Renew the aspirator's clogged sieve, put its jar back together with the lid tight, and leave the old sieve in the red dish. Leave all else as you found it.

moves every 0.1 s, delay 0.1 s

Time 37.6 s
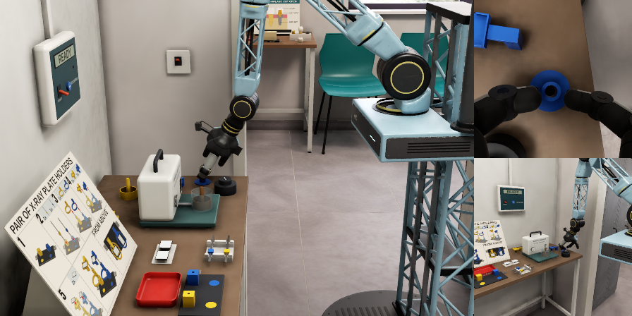C520 R471690727453587516524495597022t500476658i530617664m500521660r470617663e525517704

R500479499500500501500i500506495r500506495
R500468492500497503500
R500465482500494504500r500505496
R501471467500491505500i500504497r500504496
R501480453500491506500r500502498e515487478
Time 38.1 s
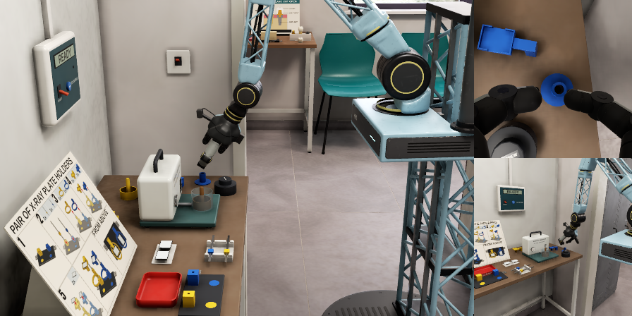C520 R471677722448585513518496598022t500476658i530621661m500521660r470624658e534508703

R501486444500491506500i500503497e510492470
R500487441500491506500e509493469
R501487442499491506500e509494472
R501488443499491506500
R501488443500491506500
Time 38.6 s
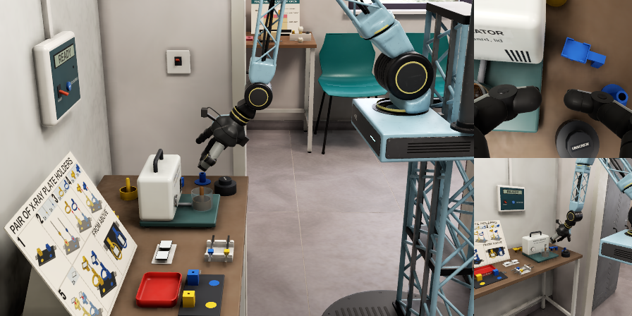C520 R471669693438579504503497600022t500476658i530625657m500521660r470625657e540502689

R501489444500490506500
R501496452499491506500
R501505463499492505500
R500513478500494504500
R500516490500495503500
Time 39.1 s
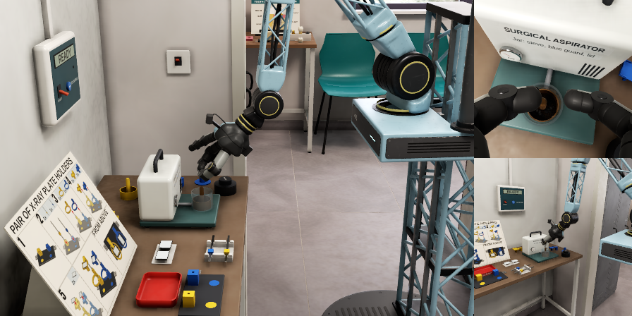C520 R471668668431572494487496599022t500476658i530625657m500521660r470624657e540504676

R500511498e487513497
R500504501499499501500
R501500500
hold
R499502500
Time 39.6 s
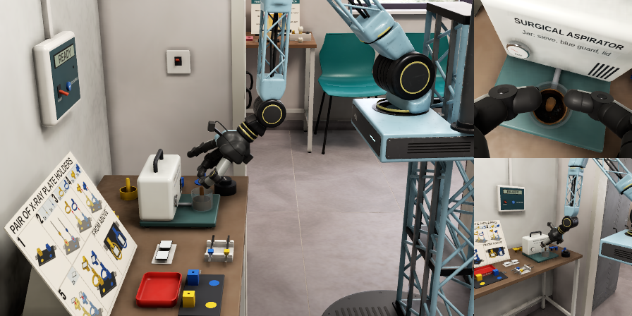C520 R471671667430571492485496599022t500476658i530625657m500521660r470624657e536507675

R499508501
R498515501t500502500m500498500
R498518501t500505500m500495500
R499515501m500495500
R501509501t500505500m500494500
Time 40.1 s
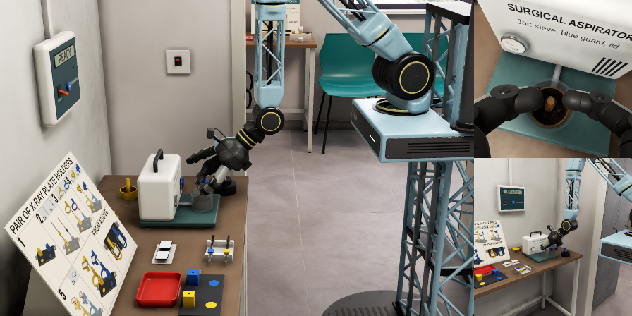C520 R471677668430571492485496599017t500479658i530625657m500519660r470624657e531512675

R500504500m500494500
Rt500499500m500494500
Rt500499499m500499499
Rt500501498i500498502m500497497r500498502
Rt500504498i500493506m500494496r500493506
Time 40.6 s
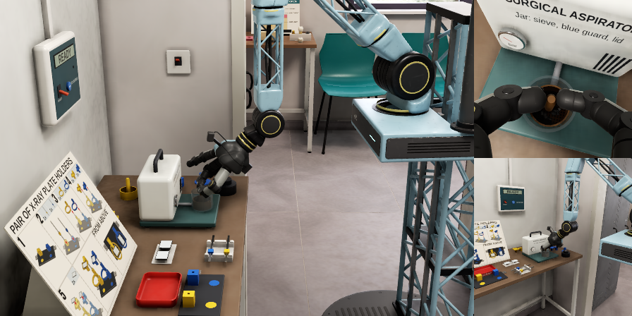C520 R471678668430571492485497599009t500481658i530624657m500514660r470624657e529514675

R500498500t500504498i500493506
R500489500t500502499i500492506m500497498r500492506
R500478501i500492506m500498499r500492506
R501466500t500501500i500492506r500492506
R501460499i500492505r500492505
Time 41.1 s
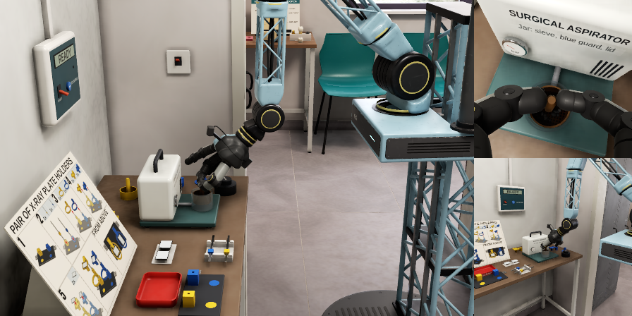C520 R471672668430570492485496599008t500482657i530614665m500513660r470614666e533510676

R501461490500497500500i500494504
R501467478500494500500i500496503
R501482459500493500500t500502499i500497502m500496499r500497502e522488485
R501496444500493500500
R500505435501493500500i500499500
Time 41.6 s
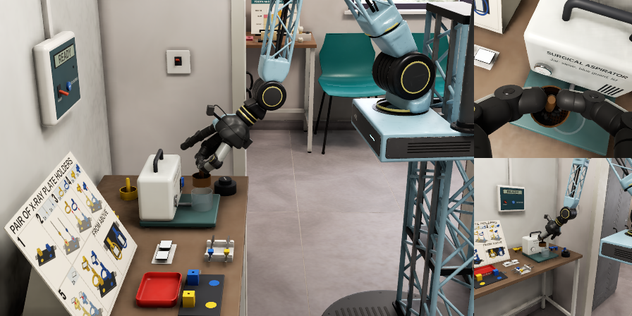C520 R471657652431570485476496597008t500482658i530605671m500513660r470606671e550498673

R498506435500493500500i500499500
R497505436500492500500
R495505436500492500500t500503499i500499501m500496498r500499500
R493505436500492500500t500502499e499512469
R491505437499493500500
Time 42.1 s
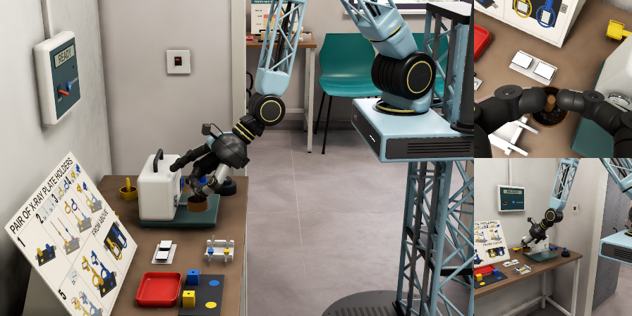C520 R469660622433571478464496593008t500482658i530605671m500513660r470604672e549502660

R489505438499492500500t500503499i500498501r500498501
R486505438500492500500i500497501m500494497r500496502
R484505438500492500500t500504498i500496502r500494503
R482504438500493500500i500495502m500493496r500494503
R479504440499493501500t500505498i500494503m500492496r500495503e493521473
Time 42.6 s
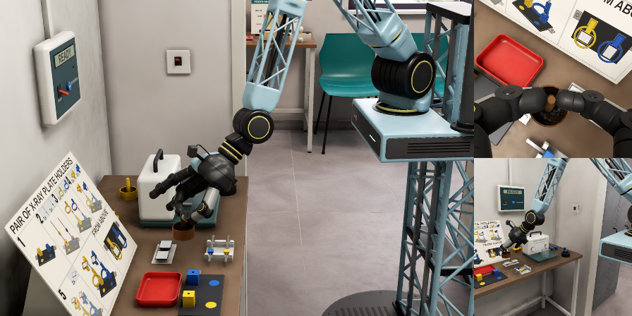C520 R462663589437571469452496588007t500482657i530601673m500513660r470599674e547510645

R478506441499492501500
R480512448500492500500i500497502r500498501
R483518460500493500500t500505498i500498501m500491496
R490521476499495500500
R495521491499497500500
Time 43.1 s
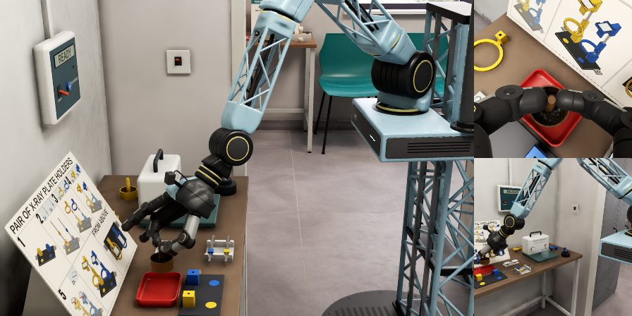C520 R452669562441571461441496581007t500482657i530595676m500512660r470595676e542523633

R498514500
Rt500504498m500493496r500499500
Rt500503499m500495497
Rt500502499i500504498m500496498r500504498
Ri500507497r500507497
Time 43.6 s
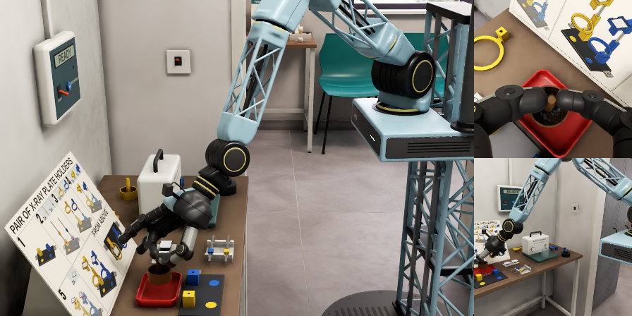C520 R451674561442571460440496580007t500482658i530595676m500513660r470595676e537528632

Ri500508496r500508496
R500505501i500506497r500506497
R499514502
R498520503
R499520502
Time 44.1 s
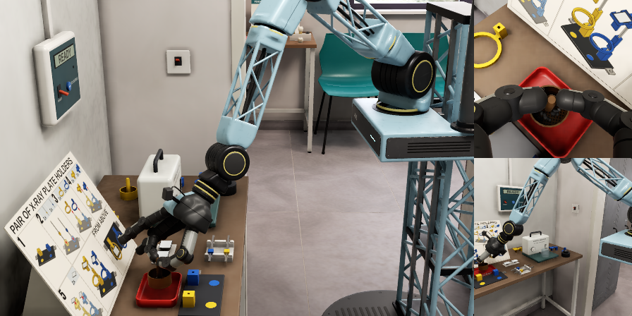C520 R451678562442571460440496580007t500482658i530603672m500513660r470603672e535530632

R500514501t500501500m500498499
R501508501t500499500m500499500
Rm500501500
R500500501
Rt500499500m500501500
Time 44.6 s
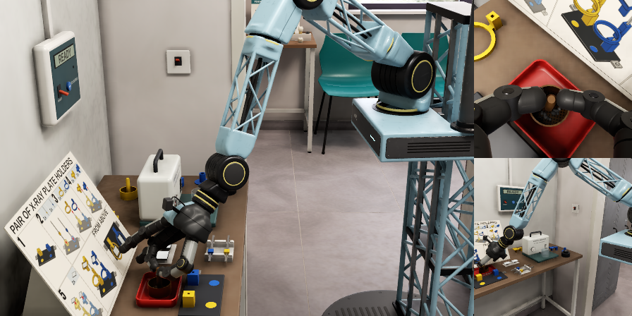C520 R451683562442571460440496580010t500481658i530603672m500514661r470603672e532534632

Rt500498500m500501500
Rt500495500i500501499m500505500r500501499
Ri500511493m500506500r500511493
Rt500498500i500516489r500514491
R500496500i500515489m500502500r500513491
R500486500i500511491m500502499r500511492
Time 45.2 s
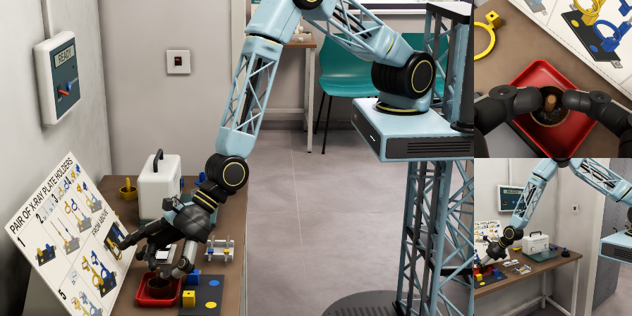C520 R451683562442571460440496580020t500477658i530615665m500520661r470614665e532534632

R500473502i500507494r500508494
R498459506501501498500r500506495
R496454515503502496500i500503498
R492457527504502495500
R489465539504503495500r500501499
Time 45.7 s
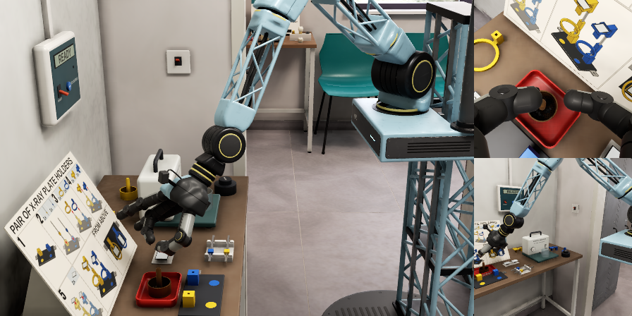C520 R450664568444574463441496581021t500477658i530625656m500521660r470624657e541520638

R484473551503503494500
R484478557503503494500
R482482560503503495500
R483485559504502495500
R483488559504502494500
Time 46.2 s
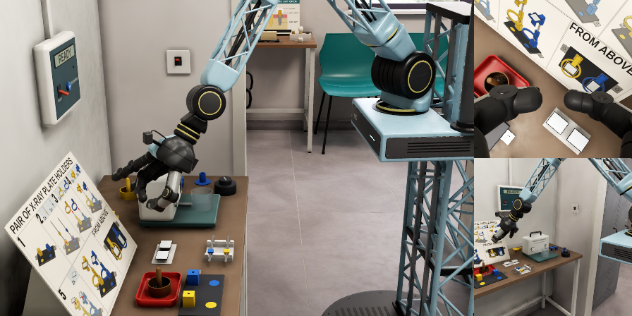C520 R442653593449580469445497584021t500477658i530625657m500521660r470624657e542511652

R483489559504503494500
R483492559504503495500
R483494558503503495500
R483497559503503495500e492499531
R483499559503503494500e491501529
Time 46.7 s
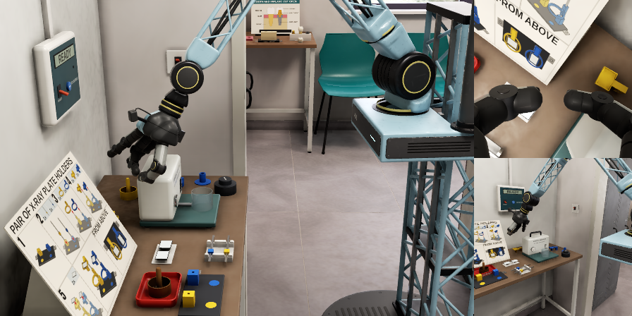C520 R434649624455586476449497586021t500477658i530625657m500521660r470624657e540506669

R484501558504503494500e490503526
R483503558504503495500e489504523
R483506559504503495500e488507521
R483508559503503495500e487509521
R484510558503502495500
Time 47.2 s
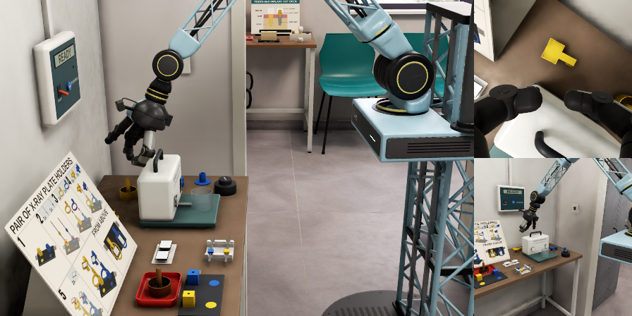C520 R426651655463592484453497588021t500477658i530625657m500521660r470624657e534508683

R484512559503502495500
R483515559504503495500
R483519557504503495500
R484522553504503495500
R487527548503503495500
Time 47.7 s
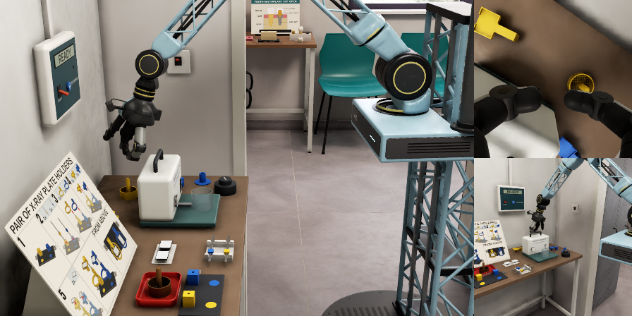C520 R417660688472596491457496590021t500477658i530625657m500521660r470624657e523518695

R490534536503503495500
R493537523503503496500
R496533510503502498500
R499522503502501499500
R500510501
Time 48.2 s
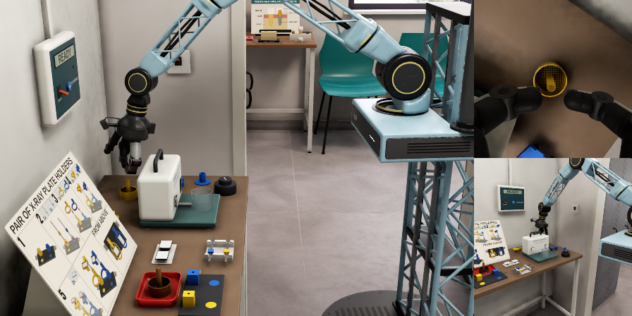C520 R414676699479598496460495592021t500477658i530625657m500521660r470624657e514530697

R500503501
hold
hold
R500507500
R500515501t500502500m500499500
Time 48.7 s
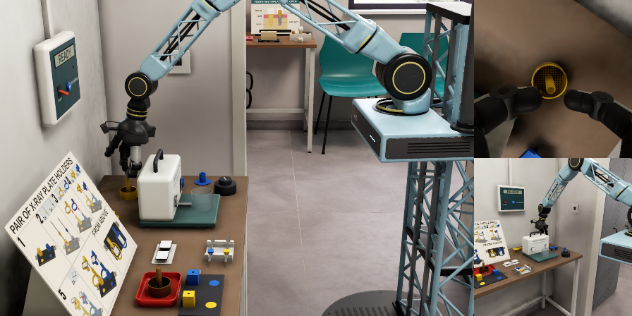C520 R414678699478598496460495592021t500477658i530625657m500521660r470624657e513531697

R500518501t500505500m500495500
R500515500
R500508500t500504500m500495500
R500503500t500503500m500495500
Rt500503500m500495500
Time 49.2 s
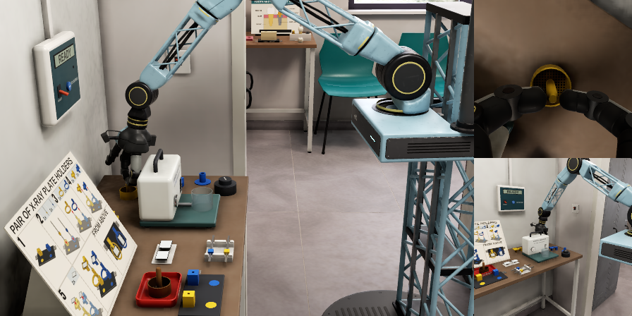C520 R414684699478598496460495592010t500482658i530625657m500515660r470624657e510535697

Rt500503500m500495500
Rt500500499m500498499
Rt500502498i500497503m500496497r500495504
R500500500t500504497i500492507m500493495r500493506
R500495500i500491508r500492506
R500486500t500505498i500491507m500492497r500492506
R500470500500501500500t500505498i500491507r500492506
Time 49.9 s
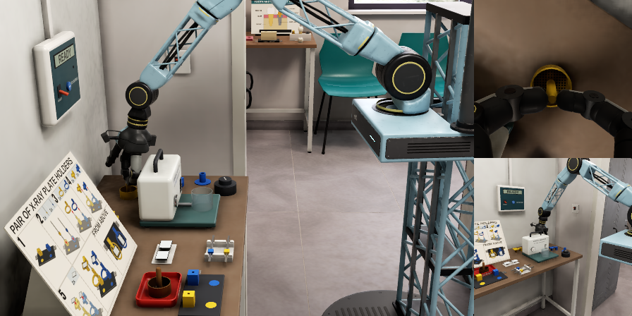C520 R414684699478598496460495592007t500483657i530619662m500513659r470618662e511534697

R500455500500502500500i500492505r500492505
R502445500500502499500i500493505m500492496r500492505
R504442501500502499500r500492505
R510447503500503499500i500495503r500492505
R519454505500503500500i500499501r500492504e528469500
